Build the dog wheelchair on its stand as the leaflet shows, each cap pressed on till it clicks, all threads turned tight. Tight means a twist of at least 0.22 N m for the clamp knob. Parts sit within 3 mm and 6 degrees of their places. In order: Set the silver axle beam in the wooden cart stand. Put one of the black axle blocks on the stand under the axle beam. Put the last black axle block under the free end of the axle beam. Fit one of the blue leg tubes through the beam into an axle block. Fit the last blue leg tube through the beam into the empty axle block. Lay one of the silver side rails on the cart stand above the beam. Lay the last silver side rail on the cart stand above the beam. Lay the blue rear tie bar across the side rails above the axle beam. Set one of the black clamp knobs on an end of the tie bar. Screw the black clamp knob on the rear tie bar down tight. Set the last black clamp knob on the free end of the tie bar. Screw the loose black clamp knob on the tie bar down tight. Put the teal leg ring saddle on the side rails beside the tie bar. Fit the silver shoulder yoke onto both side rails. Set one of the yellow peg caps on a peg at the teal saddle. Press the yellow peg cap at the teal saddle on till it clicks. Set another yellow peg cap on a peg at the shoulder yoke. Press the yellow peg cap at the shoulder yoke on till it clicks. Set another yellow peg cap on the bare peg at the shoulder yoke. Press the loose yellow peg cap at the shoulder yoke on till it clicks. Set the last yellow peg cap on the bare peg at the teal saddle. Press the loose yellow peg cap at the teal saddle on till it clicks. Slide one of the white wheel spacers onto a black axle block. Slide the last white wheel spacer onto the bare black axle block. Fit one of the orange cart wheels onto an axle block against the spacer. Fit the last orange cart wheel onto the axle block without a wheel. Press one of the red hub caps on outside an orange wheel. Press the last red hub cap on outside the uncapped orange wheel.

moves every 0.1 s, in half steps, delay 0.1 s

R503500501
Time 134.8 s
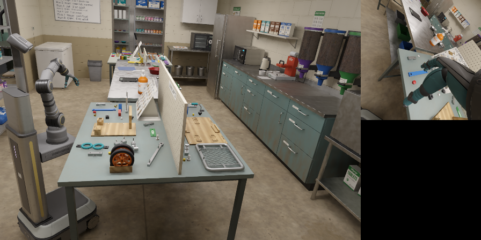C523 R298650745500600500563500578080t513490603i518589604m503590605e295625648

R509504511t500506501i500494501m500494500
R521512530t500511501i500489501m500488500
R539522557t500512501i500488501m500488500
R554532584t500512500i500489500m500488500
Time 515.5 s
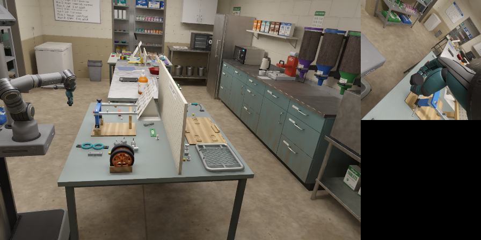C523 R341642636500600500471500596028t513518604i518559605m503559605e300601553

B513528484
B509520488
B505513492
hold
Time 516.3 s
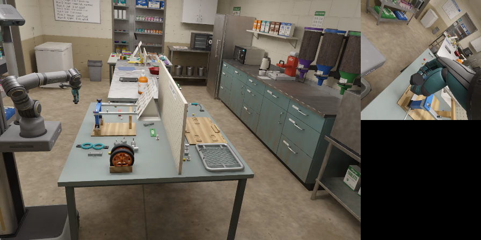C523 R344642643500600500475500597028t513518604i518559605m503559605e301601562

R523504508500492500500
R548508517500484500500t500511498m501496499
R581516529500472500500
R605520539499462498500
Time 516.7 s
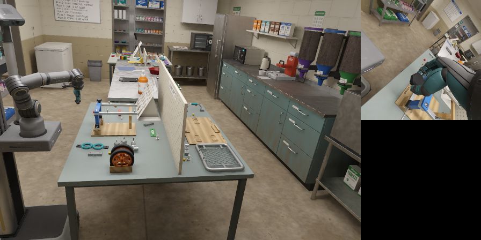C523 R348643645500600500470500595029t512518604i518559605m503558605e304601563

R617522542499456498500
R617524542499456498500
R595528536499466498500
R569528525499478498500
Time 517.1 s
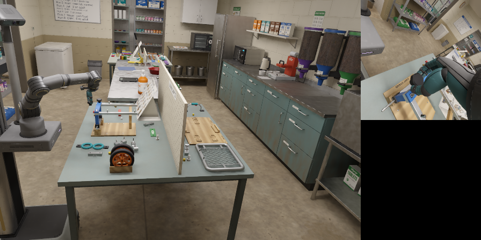C523 R369647652500600500446500584029t512517604i518559605m504558605e329604578

R538520514499488498500
R518510506
hold
hold
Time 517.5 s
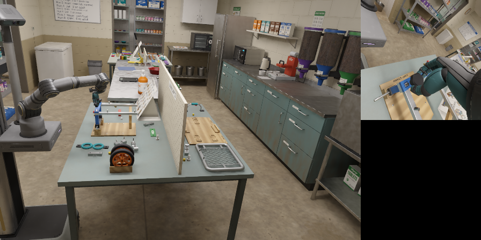C523 R373650654500600500442500581029t512517604i518559605m504558605e334606581

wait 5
R499502498
R500506496
R500510496502500499500
R500512494
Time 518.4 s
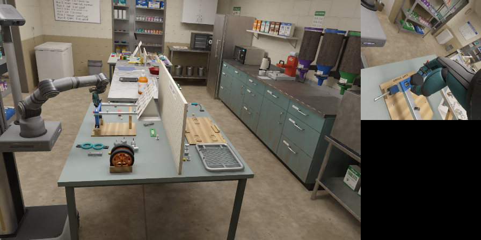C523 R373650654500600500442500581029t512517604i518559605m504558605e334606581

R498514496502500499500
R498514496502500499500
R499514498
R501514497
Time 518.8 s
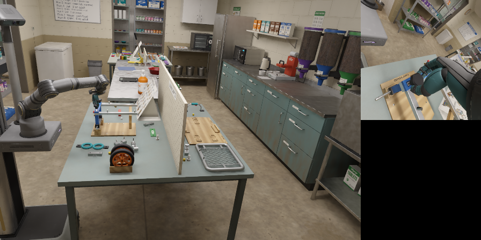C523 R373653654501600501442500581029t512517604i518559605m504558605e334607580

R502514499
R502514499
R500510500
hold
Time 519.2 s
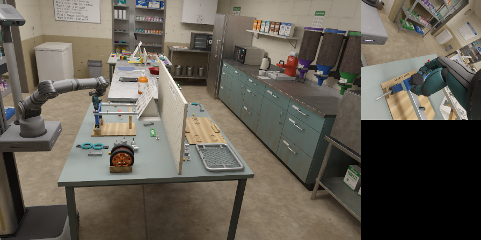C523 R373655653501600501442500581029t512517604i518559605m504558605e334608579

R500500500
hold
Rt502512498
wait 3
R502500499498516501500
R502500499499536503500t502517497i499490498m500495499
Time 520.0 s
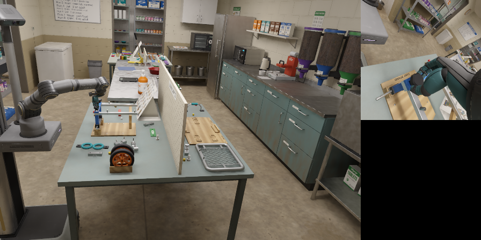C523 R373655653501600501443500582029t512517604i518559605m504558605e334607579

R500500500499572503500t502518496
R500500500499604503500i499489497m500495498
R500500500500628500500
R500500500500636500500
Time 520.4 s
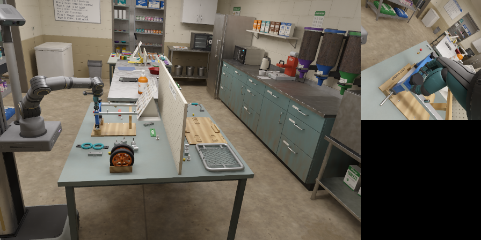C523 R373655653500600500490500599028t512518604i517559605m504558605e321598576

R500500500500638500500
R501500497500636500500
R501502497500630500500
R501504497502622499500
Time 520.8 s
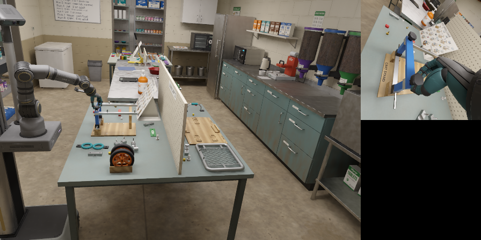C523 R373655653500600499562501578028t512518604i517559605m503559605e298585588

R500506500500612500500
R500504500500604500500
R500502500500598500500
R502502499499602498500
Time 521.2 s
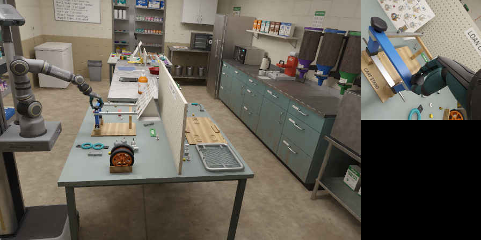C523 R373655653499600500596501528028t512519604i517560605m503559605e291582598

R502502499499616498500
R502502499498628496500
R502500499497638497500
R501500497497640497500e511518651
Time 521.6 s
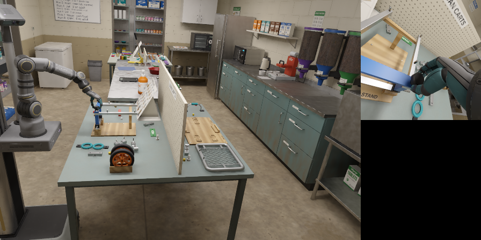C523 R373655653499600501592501462028t512519604i517559605m503559605e295582609

R499500498497642499500
R500496500498644496500
R499496503498648494500
R499498503498642496500e546580632
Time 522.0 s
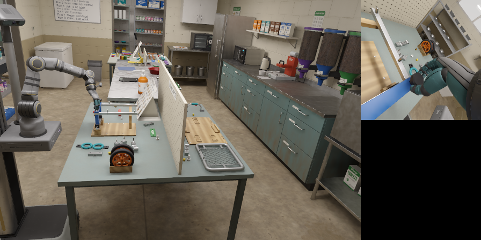C523 R373656653500600501536501407028t513517604i517559605m504558604e296589637

R501498502500640500500
R501498502500620500500
R501500502499578503500
hold
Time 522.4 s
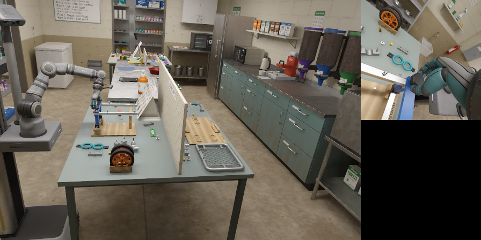C523 R373656653501600500472500404028t512518604i517559605m503558605e304598648

hold
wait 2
R501500497500500500500
hold
hold
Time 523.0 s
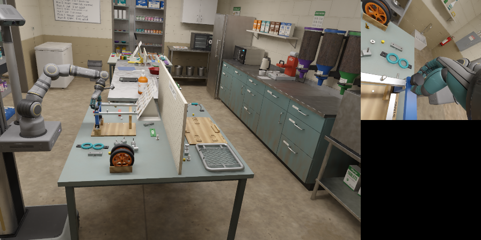C523 R373656653500600500463500407028t511518604i517558605m503558605e308601651

Rt504517496m500495499
Rt504515497i500490498
R500498500500496500500t502507499i500496499m500498499
R501498502501490502500t499500500i500501500m500501500
R500498504501458502500t500499500i500502500m500502500
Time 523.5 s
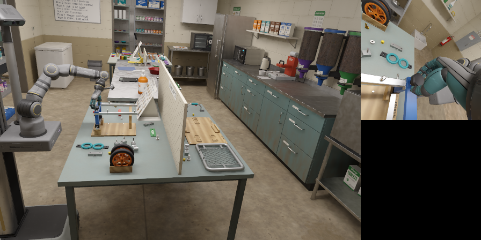C523 R373656653500600500463500407030t512516604i517559605m503558604e308601650

R502496504501418502500t500499500i500502500m500502500e446458468
R500494504500384500500t500499500i500502500m500503500
R499492503500366500500t500497500i500503500m500503500e428424411
R501494502500360500500t500498500e442422381
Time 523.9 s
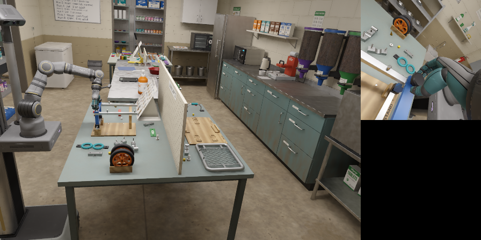C523 R373656653500600500516500401035t511514604i517562605m503562605e298593643

R503496501500358500500
R503500501501358502500t501500500i500501500m500502500
R501504502501360502500i500501500e529464298
R499504503501360502500i500501500e547492290
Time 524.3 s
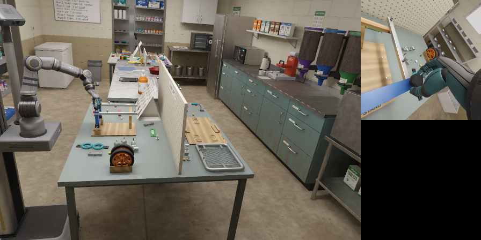C523 R373655653499600500582501443038t512514604i517564605m503564605e295582617

R499502503500360500500
R501498502502360499500m500501500
R500498500502360499500
R501498497502360499500
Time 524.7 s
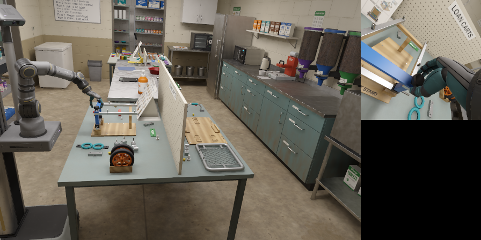C523 R373655654499600499598501519038t512513604i517565605m503565605e304587585

R501500497502360499500
R502500499502360499500
R502502499500360500500
R500502500500360500500
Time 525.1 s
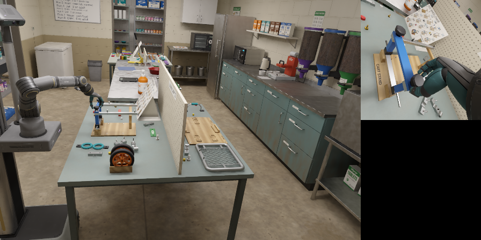C523 R373655654500600500563500577039t512513604i517565605m503565605e315602567

R500502500500360500500
R500502500501358502500e609612537
R500502500500358500500
R501502497500358500500
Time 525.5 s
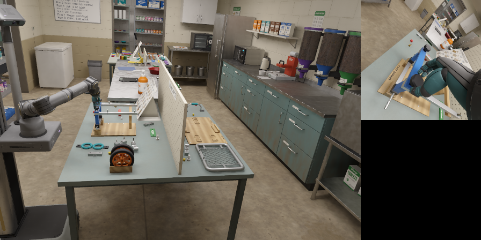C523 R373655654500600500479500598039t512513604i517565605m503565605e338628567

R501500497500358500500e580538605
R501498497500358500500e565510616
R500498500498360501500e545474618
R500496500500392500500e523456592
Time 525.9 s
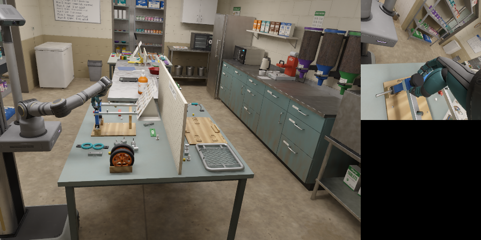C523 R373656653500600500421500561039t512513604i517565605m503565605e348632580

R500494500500436500500
hold
R501496497499492498500
hold
